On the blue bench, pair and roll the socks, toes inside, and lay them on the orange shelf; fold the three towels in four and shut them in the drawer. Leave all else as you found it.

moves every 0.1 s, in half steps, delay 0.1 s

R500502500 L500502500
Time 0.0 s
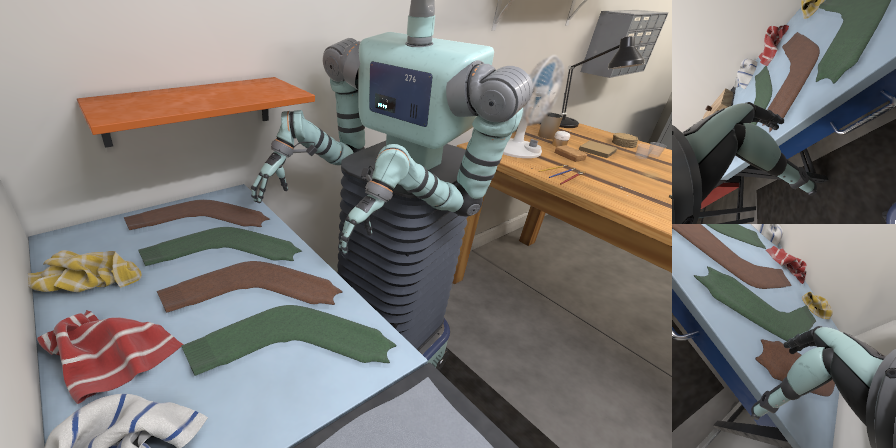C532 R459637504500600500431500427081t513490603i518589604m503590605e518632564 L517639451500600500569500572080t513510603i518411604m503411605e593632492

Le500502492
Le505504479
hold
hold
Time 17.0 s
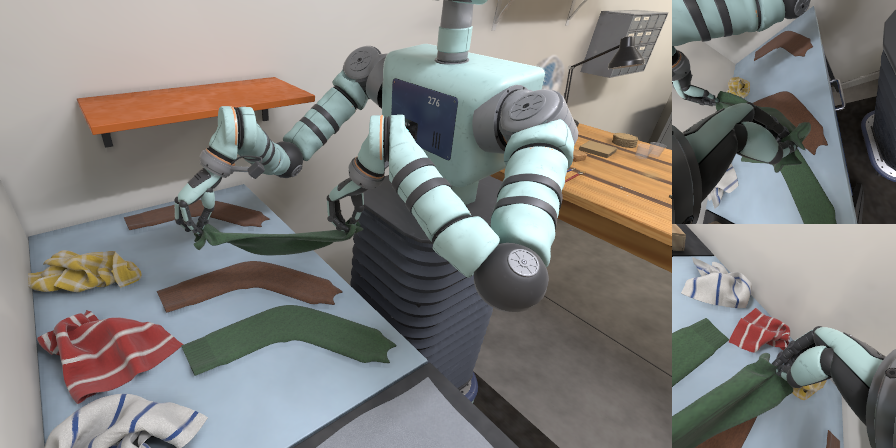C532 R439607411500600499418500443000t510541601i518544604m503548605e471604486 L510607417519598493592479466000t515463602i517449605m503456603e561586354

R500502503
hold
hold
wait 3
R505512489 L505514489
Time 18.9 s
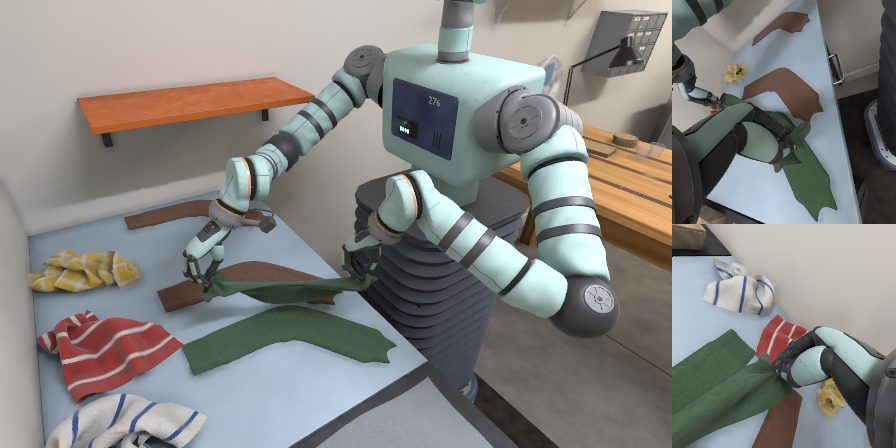C532 R445625392500600500418500443000t510541601i518544604m503548605e470596479 L518625398515599494592484465000t515462602i517449605m503456603e592600356

R504530483 L506530482501500506500
R503528482 L506530482501500506500
R503530482 L506530482501500506500
R503530482 L506530482501498506500
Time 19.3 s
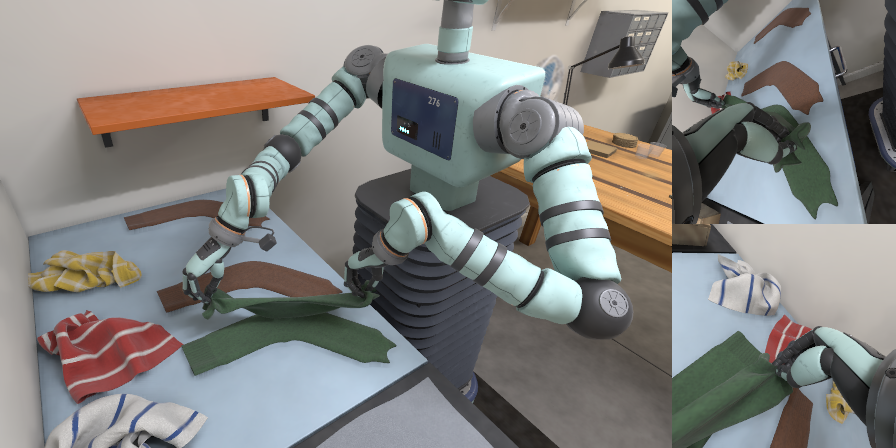C532 R446633387500600500418500443000t510541601i518544604m503548605e472596475 L519633393510599496593489465000t515462602i517449605m503456603e600603359

R503528482 L506530482501498506500
R504528483 L506530482501500506500
R503530482 L506530482501500506500
R503528482 L504528483501500506500
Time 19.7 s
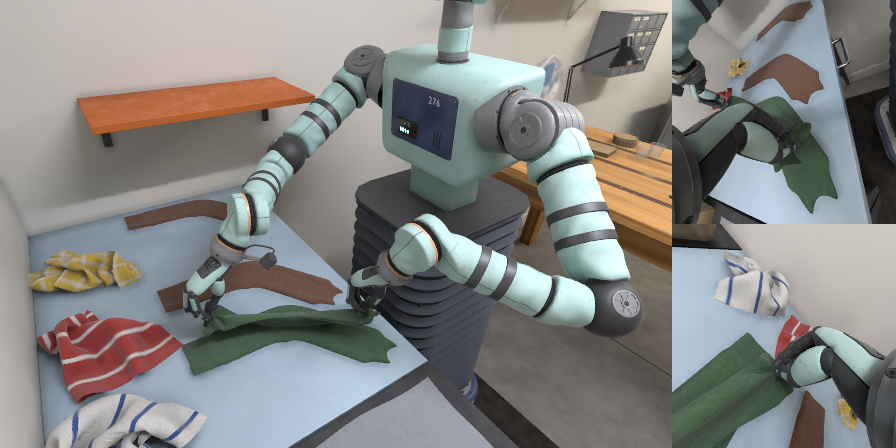C532 R446638383500600500418500443000t510541601i518544604m503548605e475595471 L520638389507600497594493465000t515462602i517449605m503456603e607606363

R502526487 L504526488502500504500
R503526490 L503526490501500506500e517512517
R501526488 L504526488503500507500e519512518
R502524487 L504526488503500507500e518508516
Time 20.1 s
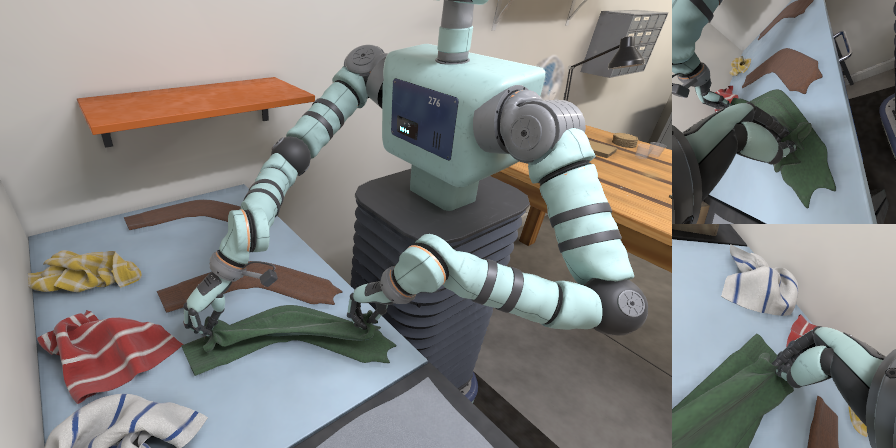C532 R447644380500600500418500443000t510541601i518544604m503548605e478593466 L520644386503600499594497465000t515462602i517449605m503456603e611608366

R501524488 L504524488501500506500e514506512
R502514494 L502516494
hold
L500500503
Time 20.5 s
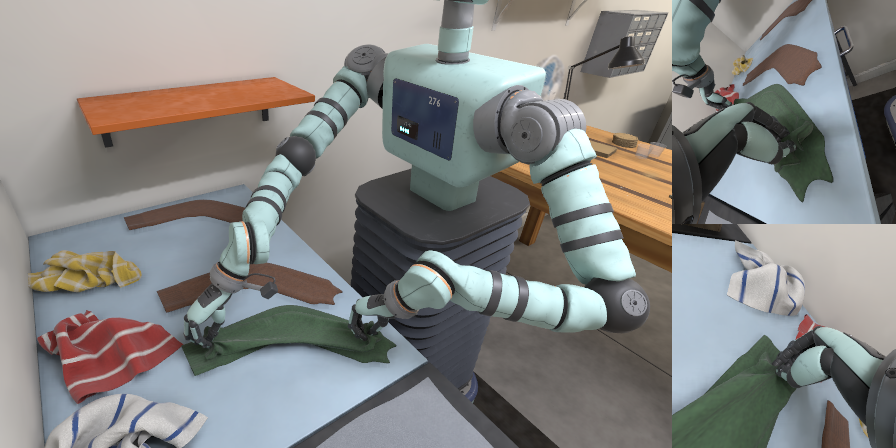C532 R447647378500600500418500443000t510541601i518544604m503548605e480592464 L520647384500600500594500465000t515462602i517449605m503456603e613609368

hold
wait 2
L500502503
L499502504
hold
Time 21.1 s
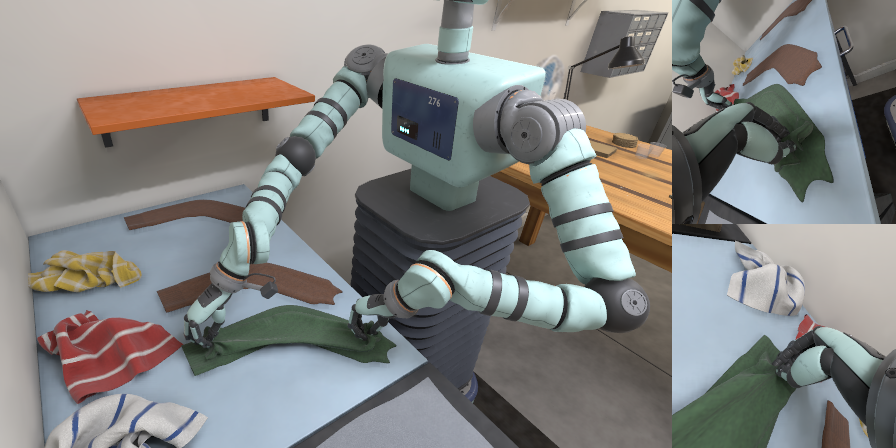C532 R447647378500600500418500443000t510541601i518544604m503548605e480592464 L520647384500600500594500465000t515462602i517449605m503456603e613609368

hold
hold
R500506503 L499506502
R500512503 L499512502
R499514502 L500514500
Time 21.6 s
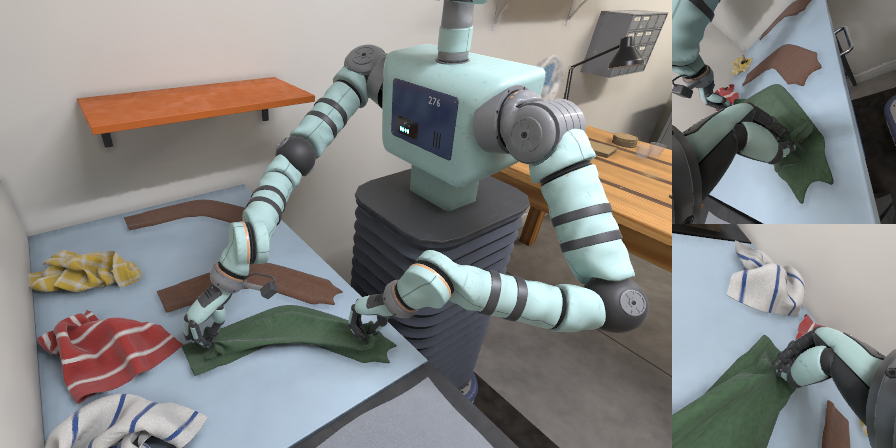C532 R447648378500600500418500443000t510541601i518544604m503548605e480592464 L520648384500600500594500465000t515462602i517449605m503456603e613609368

R499514502 L502514501
R500508503t505513494i498489495m501492497 Lt500483492i500517493m501502499
Rt503499500i499499499m501498499 Lt499498499i501508498m500497501
Rt502488503i499506501m501503500 Lt498509502i501501500m500493502
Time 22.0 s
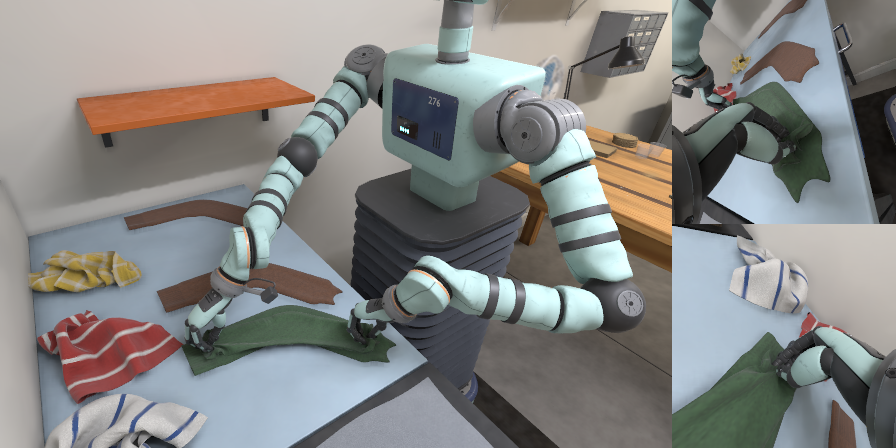C532 R447650378500600500418500443000t510541601i518544604m503548605e481592463 L520650384500600500594500465000t515462602i517449606m504456603e613610369

Rt503486503i500507501 Lt497510502i501500500m500493502
Rt504485503i500507501m500503500 Lt497510502m500495502
Rt503488502i500505500m500503500 Lt498507501i500498500m500497501
Rt502489501i500504500m500503500 Lt500504500i500496499m500497500
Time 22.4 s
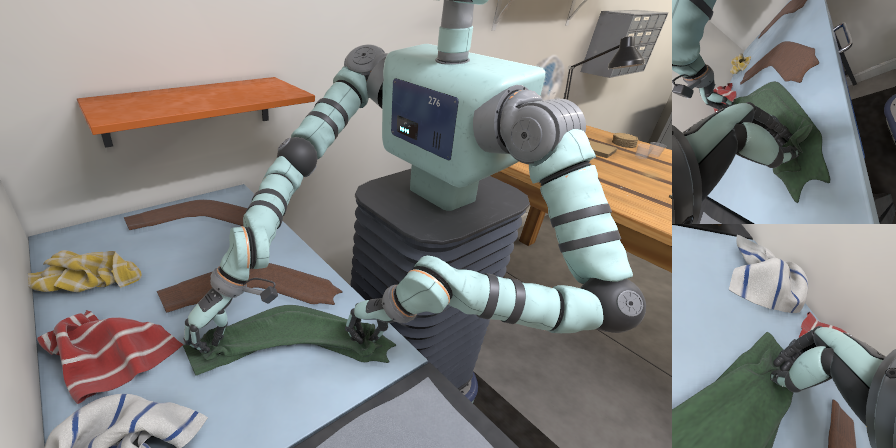C532 R447650378500600500418500443011t513528604i518551605m504551605e481592463 L520650384500600500594500465010t513472605i518449606m504449605e613610369

Ri500502500 Lm500497500
Li500496500m500497500
Rt500494500i500503500m500503500 L499502502t500502500i500496500m500497500
Lt500503500m500497500
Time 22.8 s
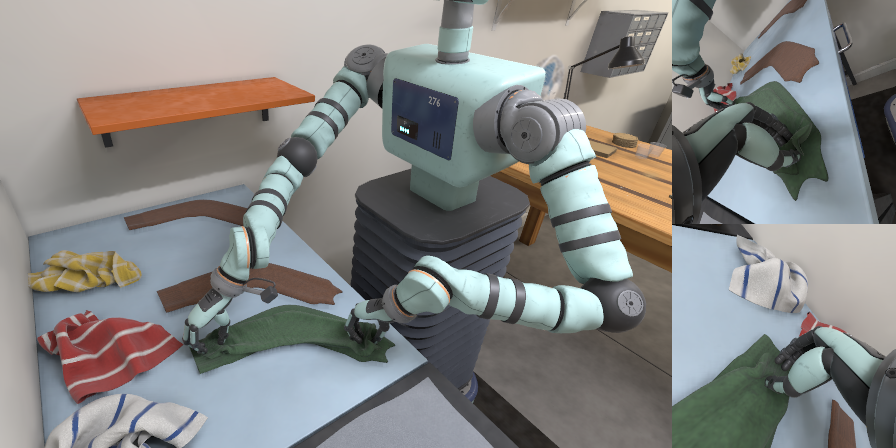C532 R447650378500600500418500443022t514520604i518554605m504554605e481592463 L520650384500600500594500465017t513475604i518445605m504446605e613610369

Rt499494500i500504500m500505500 Lt500504500i500497500m500496500
Ri500503500 Lt500504500i500496501m500494500
Li500496501
Rt499499500 Lm500496501
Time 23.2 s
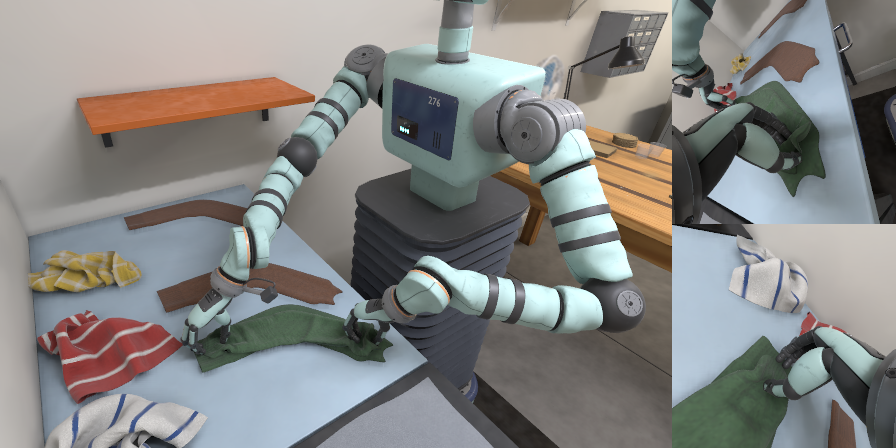C532 R447650378500600500418500443030t514515604i518558605m504558605e481592463 L520650384500600500594500465024t512479604i518442605m504441605e613610369

Rt499505500i500498500m500499500 Lm500499500
Rt500512498i500494499m500497499 Lm500501500
Rt501519496i500490498m500494499
Rt501518495i499490497
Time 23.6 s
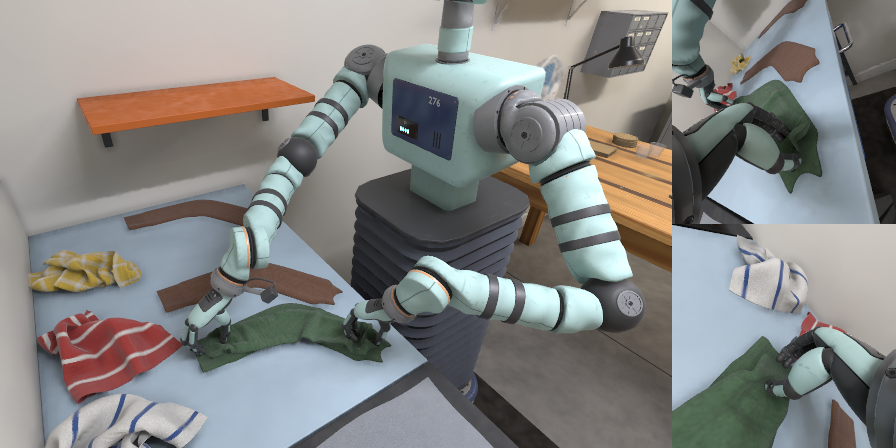C532 R447650378500600500418500443021t513522604i518555604m504557604e481592463 L520650384500600500594500465027t512480604i518440606m504440605e613610369

Rt501510497i500495498 Lt500503500i500497500m500498500
Rt500500501i500501500m500501500 Li500496500
Rt499489503i500509502m500505501
Rt499484504i500512503m500508502
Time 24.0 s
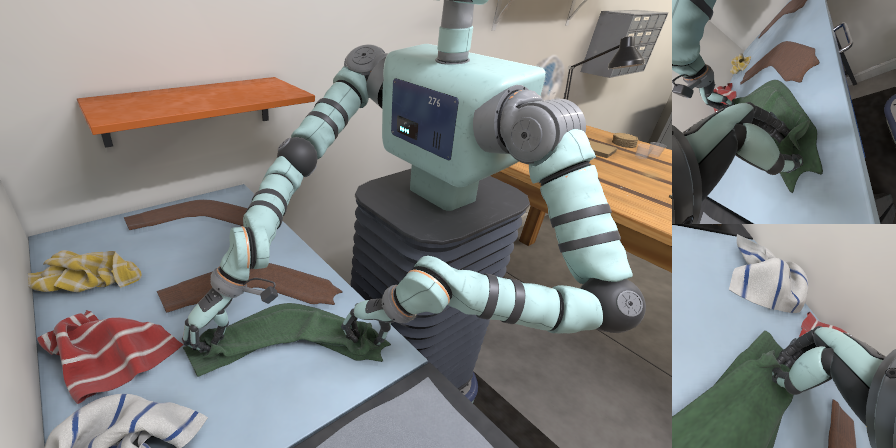C532 R447650378500600500418500443007t514533601i518550603m504554604e481592463 L520650384500600500594500465031t512482604i518438605m503439605e613610369

Ri500510502m500507501
hold
Rt500496500 Li501500500
Rt500497500i500501500
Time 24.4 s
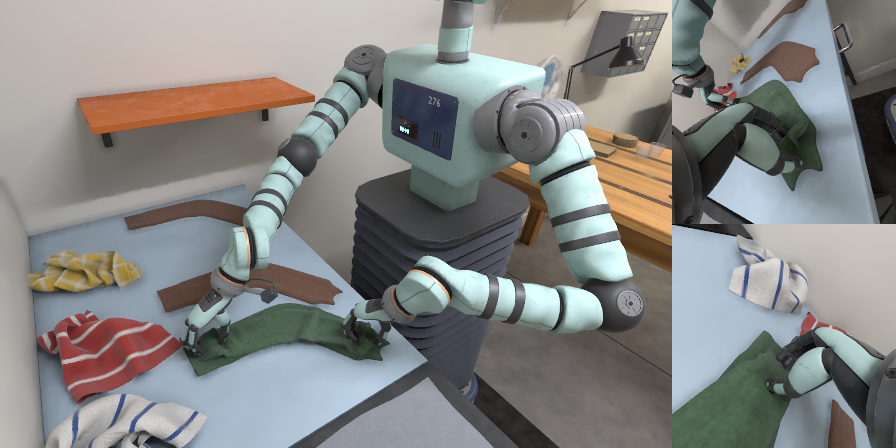C532 R447650378500600500418500443030t513519605i518561605m504561605e481592463 L520650384500600500594500465032t512483604i518437605m503438605e613610369

hold
Rt500498500 Li500501500
Rt500496500i500503500m500502500 Lt500503500i500498500m500497500
Rt500496500m500503500
Rt500496500 Li500497500
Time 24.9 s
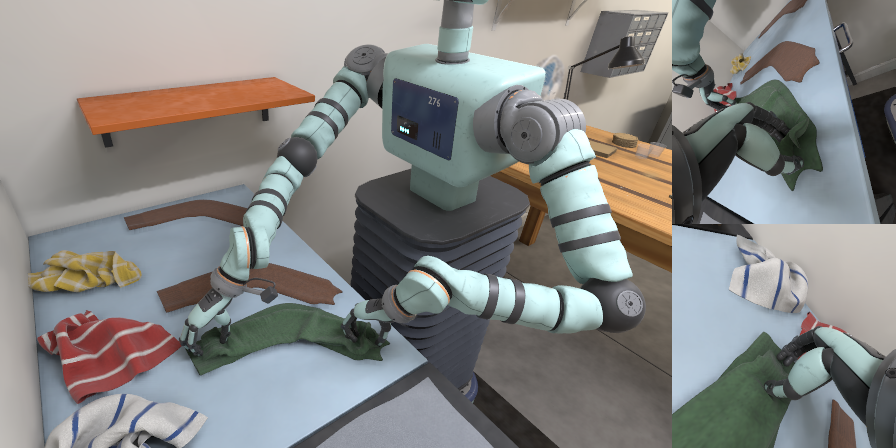C532 R447650378500600500418500443036t512515604i518563605m504563605e481592463 L520650384500600500594500465035t512484604i518436605m504437605e613610369

Rm500501500 Li499498500
Rt500496500i500503500m500502500 Lt501503500i499496500m500497501
Rt500496500m500503500
Rt501496500 Li500496500m500498500
Rm500501500 Lt500501500
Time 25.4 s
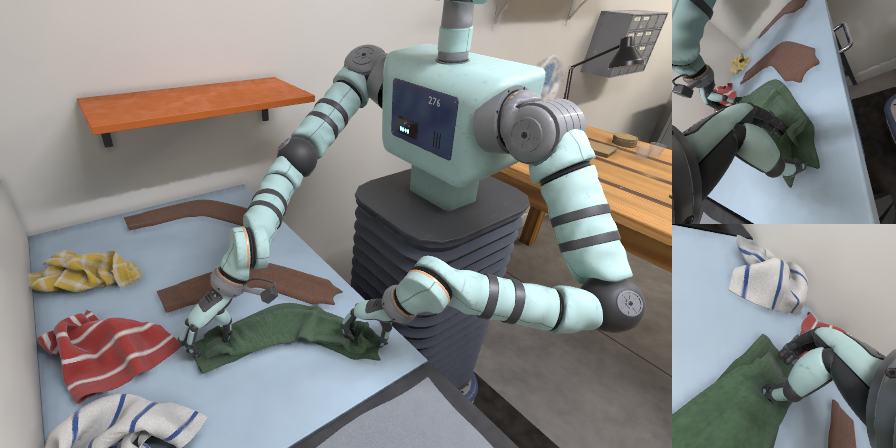C532 R447650378500600500418500443044t513510604i518566605m504567605e481592463 L520650384500600500594500465042t513488604i517432605m503434605e613610369

Rt501496500i500503500m500503500 Lt500503500i500496500m500497500
Li500496500m500495500
hold
Rt499500500
Rt499499500i500503500m500503500 Lt500503500i500497499m500496500
Lt500503500m500496500
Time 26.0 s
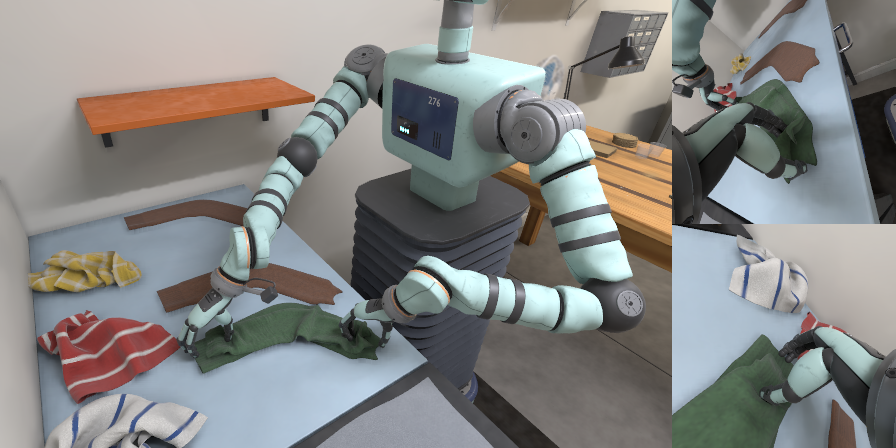C532 R447650378500600500418500443050t513507604i518570605m504570605e481592463 L520650384500600500594500465049t513491604i518428605m503429605e613610369

Lm500496500
Li500500501
Li500502501
hold
Lm500501500
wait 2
Li500501500m500501501
L502500501m500501501
R500490503 L502490501i500501500m500502501
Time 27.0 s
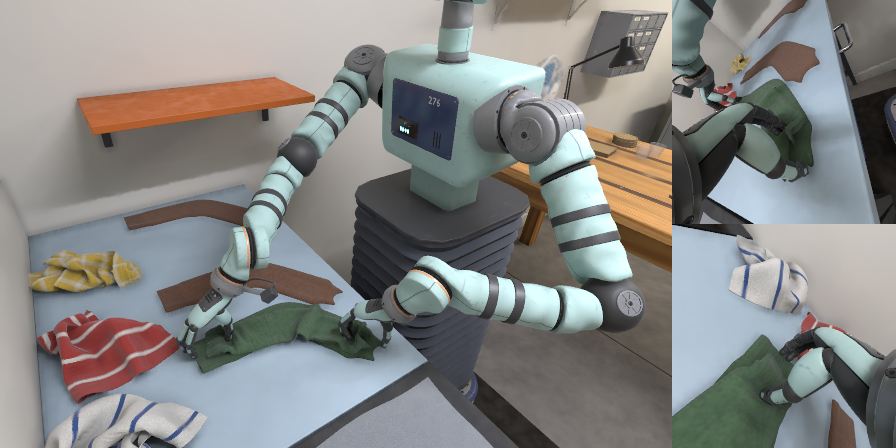C532 R447650378500600500418500443053t513507604i518572605m504572605e481592463 L520650384500600500594500465053t513493604i518428605m503427605e613610369

R499478504 L502480501
R499474504 L502474501m500501499
R499472509 L503472500
R492474536 L510474497
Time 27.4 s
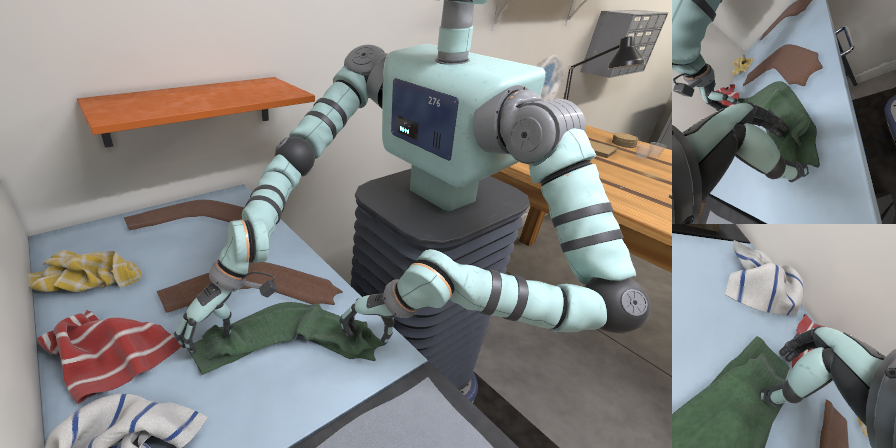C532 R446644379500600500418500443053t512506604i518572605m504572605e478593466 L520644384500600500594500465052t513493604i517428605m503428605e613607366

R484478567 L517478497
R483480583e457534585 L520480497
R483480586 L521478495
R483480586 L521478495
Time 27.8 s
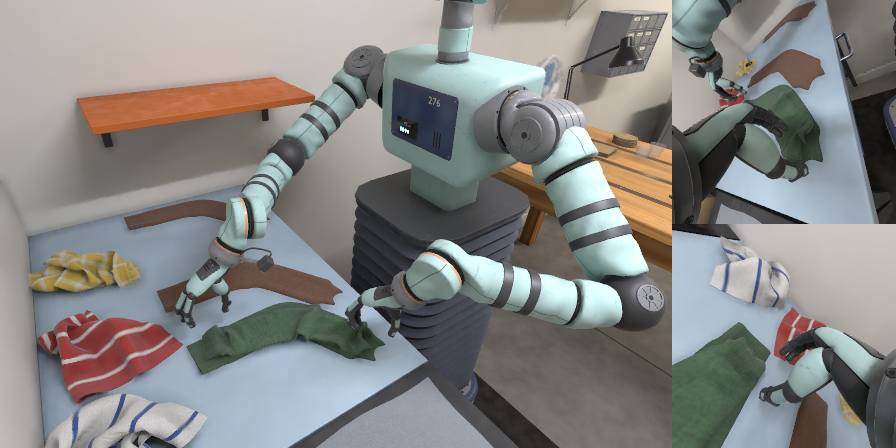C532 R443640393499600500418499443053t512506604i518572605m504572605e470600483 L524640383500600500594500465052t513493604i517428605m503428605e617602364

R484480582 L521482495e518484496
R489488554 L514488498
hold
hold
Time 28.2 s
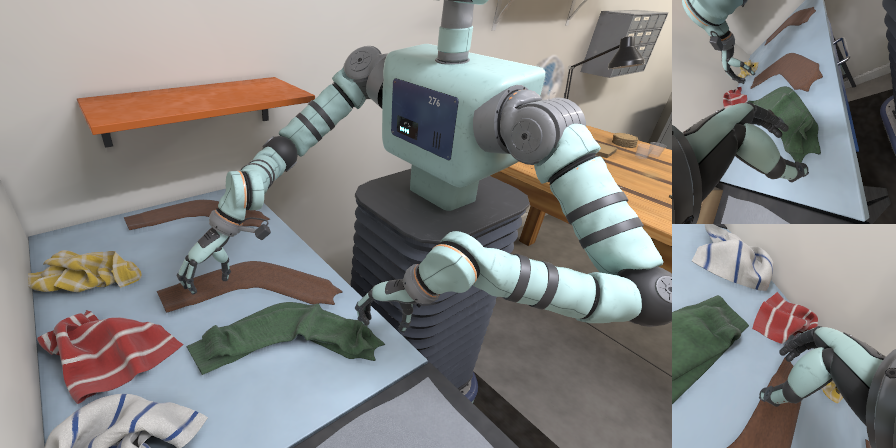C532 R440636406499600500418499443053t512506604i518572605m504572605e467603494 L527636382500600500594500465052t513493604i517428605m503428605e620600363

hold
hold
hold
L491512506t500498500i500501500m500501500
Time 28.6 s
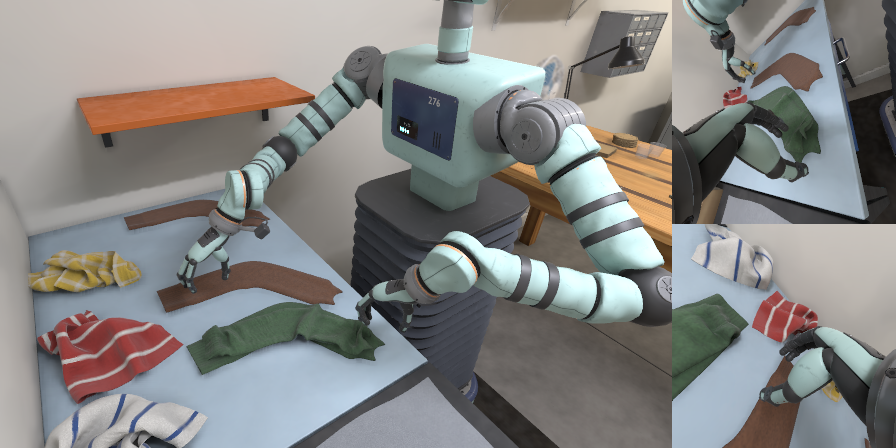C532 R440636406500600500418500443053t512506604i518572605m504572605e467603493 L527636381500600500594500465052t513493604i517428605m503428605e620600363

R500502503 L479522509t500492500i500504500m500502500
L475524511t500498500i500501500m500501500
L475522511t500490500i500507500m500504500
L476522513t500499500i500502500m500502500
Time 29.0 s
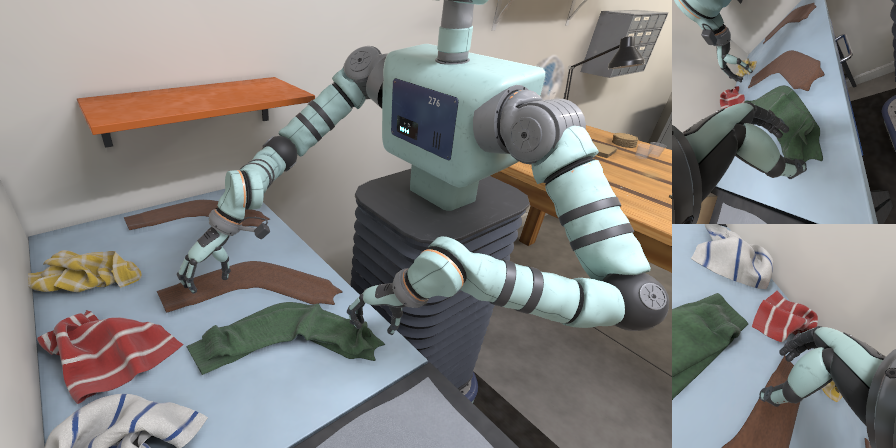C532 R440636406500600500418500443053t512506604i518572605m504572605e467603493 L522641383500600500594499465045t513488604i517431605m503430605e614605365

L479522512t500495500i500503500
L487522508t500503500i500499500m500501500
L494524505
L496524502
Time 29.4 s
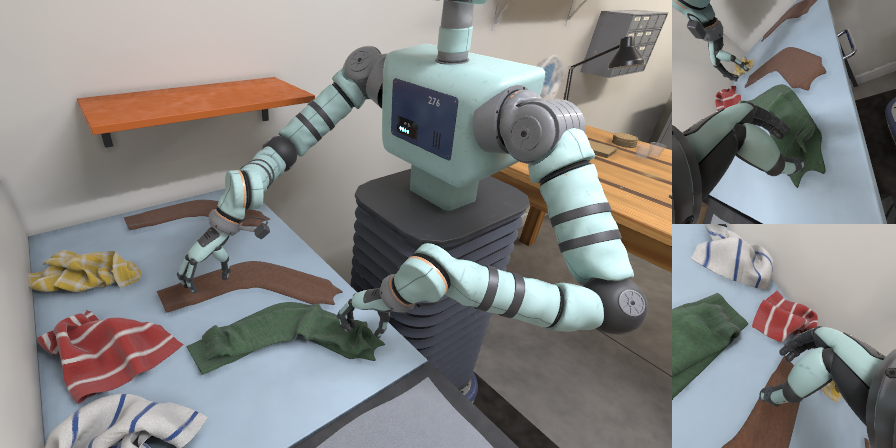C532 R440636406500600500418500443053t512506604i518572605m504572605e467603494 L518646385500600500594499465041t513487605i517433605m503432605e611609367

L498522503m500501500
L498522503
L499522502
L499514502
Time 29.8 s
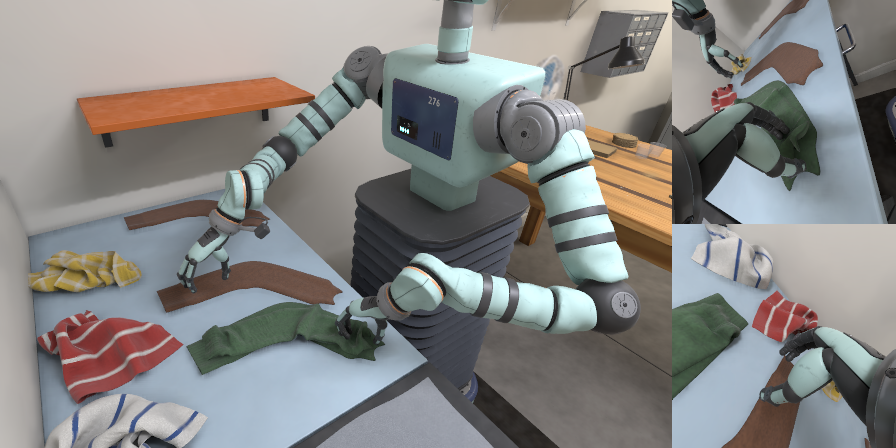C532 R440636406500600500418500443053t512506604i518572605m504572605e467603494 L517650385500600500594500465042t513488604i517433605m503433605e611611369

Le500506507
Lt500499500i500501500
Lt500492499i500505499m500502500
Lt500498500i500502500
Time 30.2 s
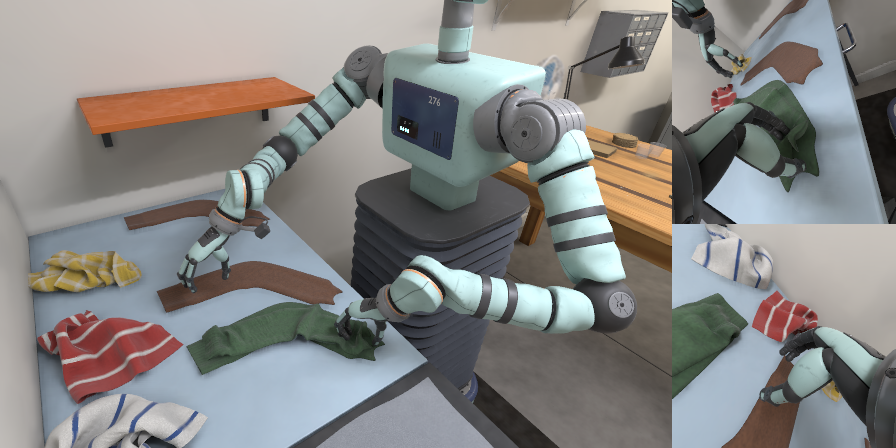C532 R440636406500600500418500443053t512506604i518572605m504572605e467603493 L517650385500600500594500465039t513486604i517435605m504434605e611611370

Lt500494499i500504500
Lt501488498i500509499m500505500
Lt500499500i500502500m500503500
Lt500493499i500505499m500503500
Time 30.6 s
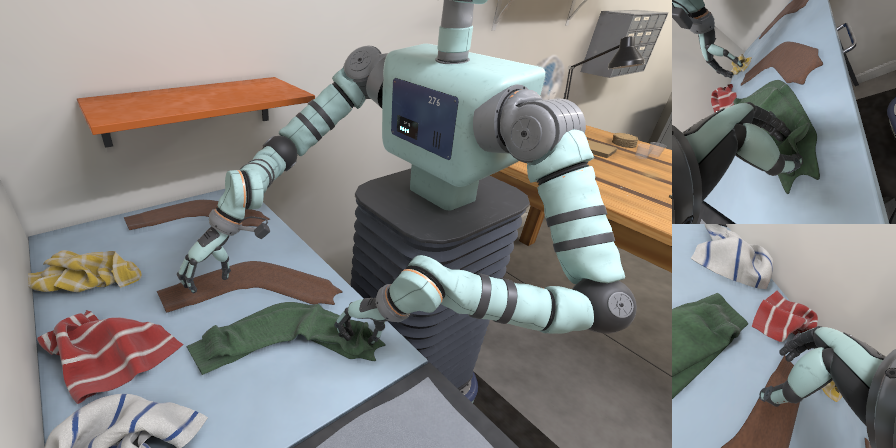C532 R440636406500600500418500443053t512506604i518572605m504572605e467603494 L517650385500600500594500465025t513477603i517440604m504438604e611611370

Lt500493499i500505499m500502500
Lt501484496i500510498m500505499
Lt502479492i500515496m500508498
Lt502480491i500516495m500509498
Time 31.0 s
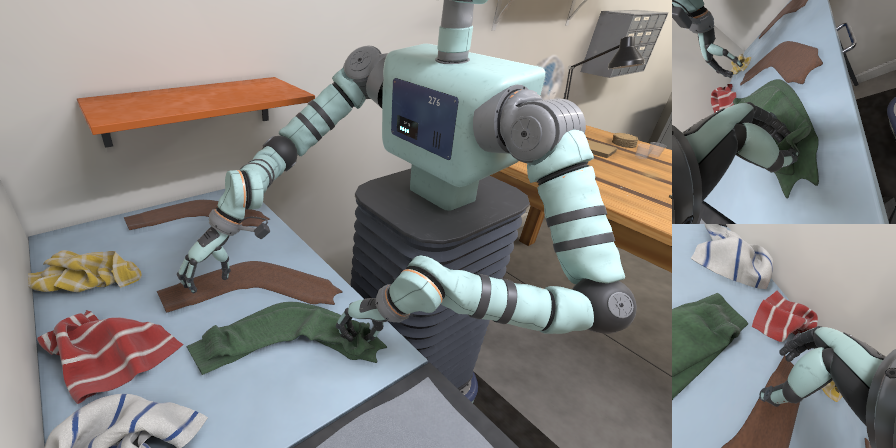C532 R440636406500600500418500443053t512506604i518572605m504572605e467603493 L517651385500600500594500465006t514465600i517448603m504444603e611611370

Lt502487495i500511497
Lt502486494i499512496m500506499
Lt502485493i499513496
Lt502483492i499515495m500506499
Lm500506499
Lt502482491i499516494m500507498
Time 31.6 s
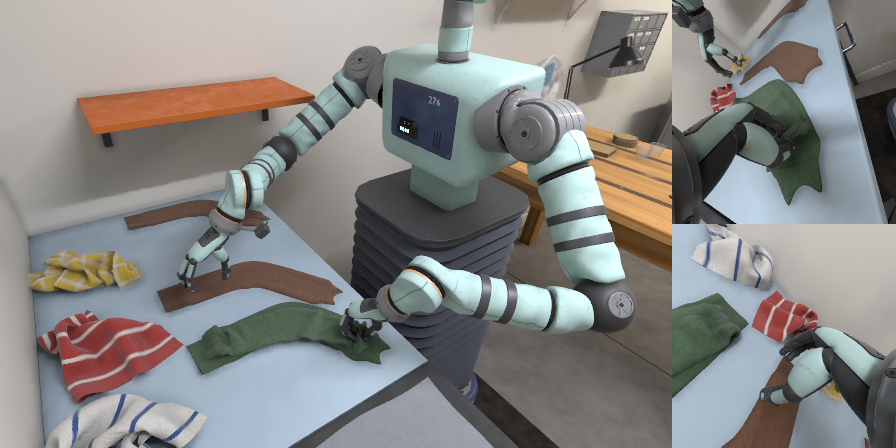C532 R440636406500600500418500443053t512506604i518572605m504572605e467603494 L517651385500600500594500465001t514464601i517450604m503450604e611611369

Lt502481490i499517493
Lt502480490m501507497
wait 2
Li503518493
hold
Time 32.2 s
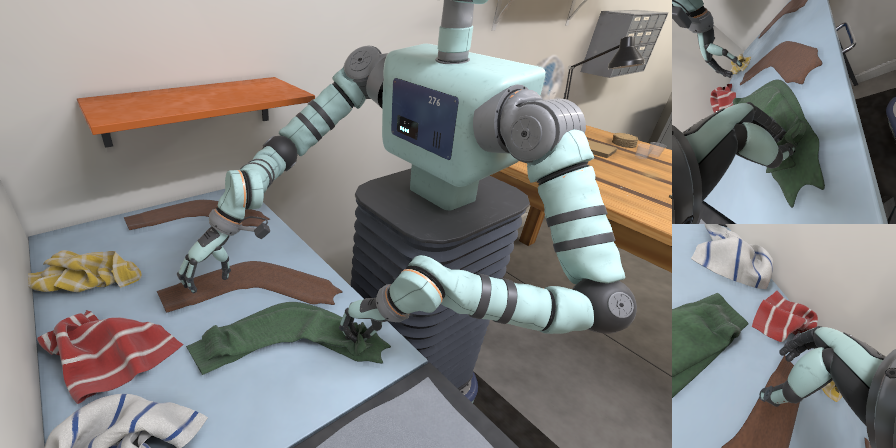C532 R440636406500600500418500443053t512506604i518572605m504572605e467603493 L517651385500600500594500465001t514464601i517450604m504450603e611611369

Lm500507498
Lt502479489
Lt502478489m500508497
hold
Li497518492m500508496
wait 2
L502500501
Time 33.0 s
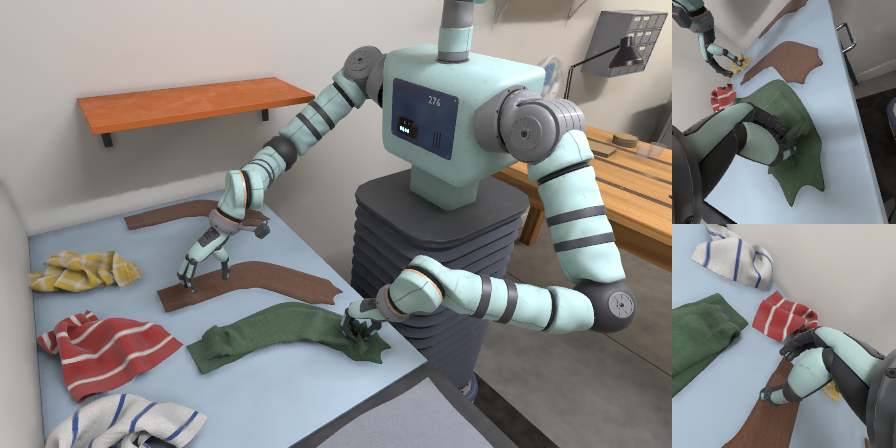C532 R440636406500600500418500443053t512506604i518572605m504572605e467603493 L517650385500600500594500465001t514464602i519451605m504450604e611611369

L502492501
L503490500t501481491i498516493m500507497
L506496499500500503500t501483492i498514494
L506500502t501487494i499512495m500505498
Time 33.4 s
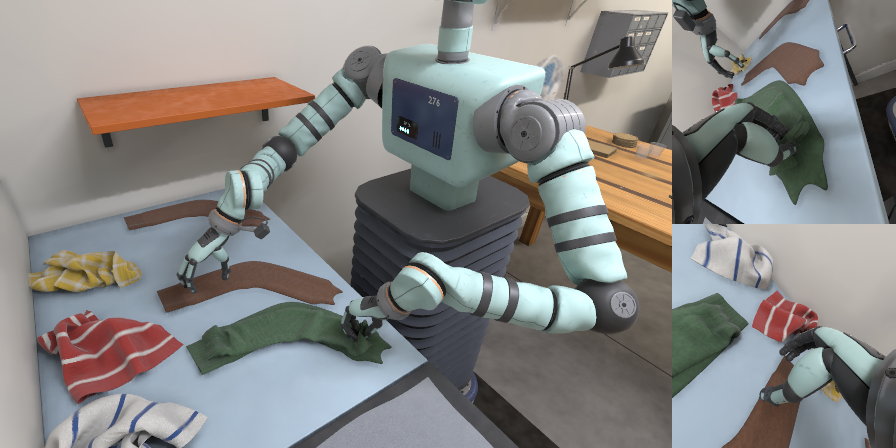C532 R440636406500600500418500443053t512506604i518572605m504572605e467603493 L518649385499600500594500465001t514464602i517450605m503450604e611610369

L506500502500500503500t500496499i500506498m500502499
L506502499t499509502i500497500m500496501
L506502499500500503500t499508502i500498500m500498501
L507502500502500504500t499514502i500492501m500493501
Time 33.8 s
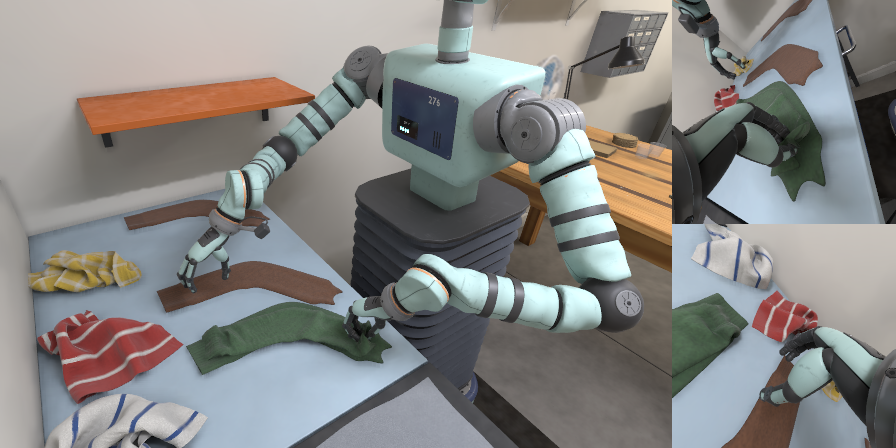C532 R440636406500600500418500443053t512506604i518572605m504572605e467603494 L519649385498600500594502465009t513470604i518449605m503448605e613610369

L507502500t499506501i500497501m500499500
L506500499t500507500i500494500m500494500
L506500499500500503500t500501500i500499500m500499500
L507502500t500505500i500495500m500494500
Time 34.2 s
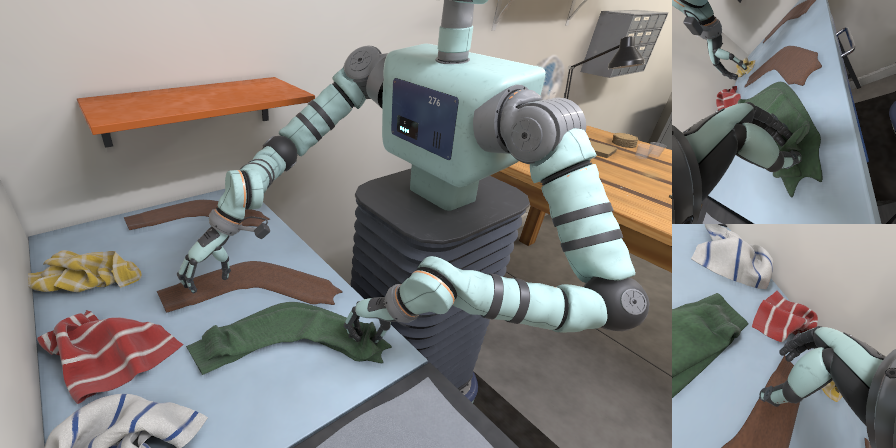C532 R440636406500600500418500443053t512506604i518572605m504572605e467603494 L520649384496600501594505465022t513478604i518443605m503443605e615610370

L507502500500500503500t500501500i500498500m500498500
L504502501t500506500i500495500m500494500
L504502501500500503500t500508500i500492500m500492500
L504504501i500493500
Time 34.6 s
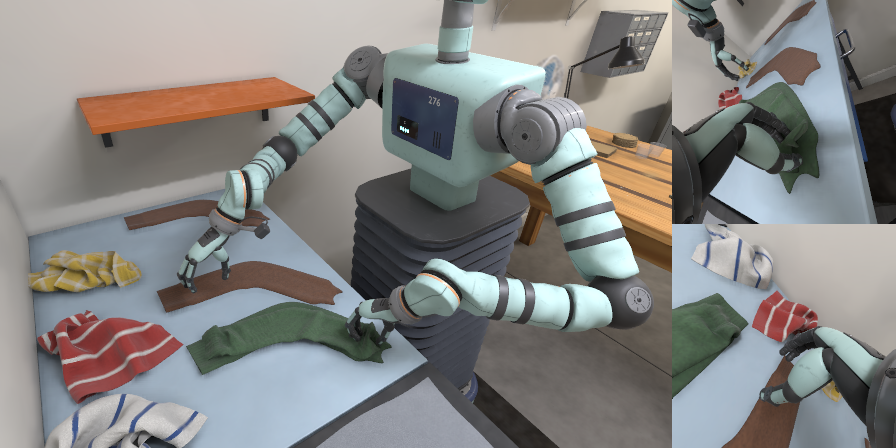C532 R440636406500600500418500443053t512506604i518572605m504572605e467603493 L521649384494600502594506465032t512483605i518438606m503438605e617609370

L503506502
L502508501
L502508501
L500508503
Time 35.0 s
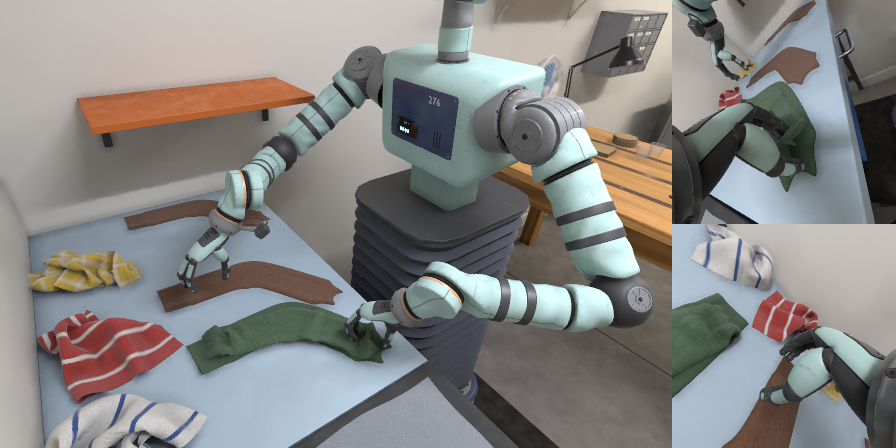C532 R440636406500600500418500443053t512506604i518572605m504572605e467603493 L521650384493600502594507465041t512487605i518434605m503433605e618610371

L500510503
L502508501
Lt501500500
hold
hold
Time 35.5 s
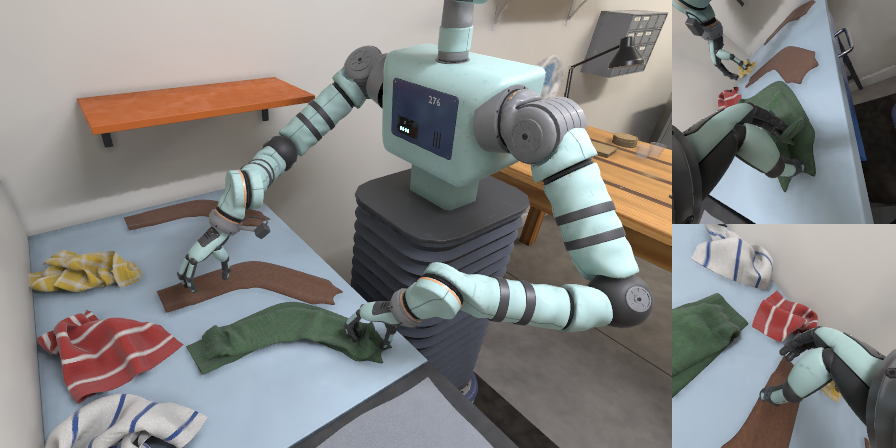C532 R440636406500600500418500443053t512506604i518572605m504572605e467603493 L521650384494600502594506465041t512488604i518434605m503433605e618610371

Lt501499500
L499508502t501493500i500504500m500502500
Lt501498500i500502500
L499508502t501495500i500505500m500505500
L498508503t500496500i500505500m500505500
Li500505500m500505500
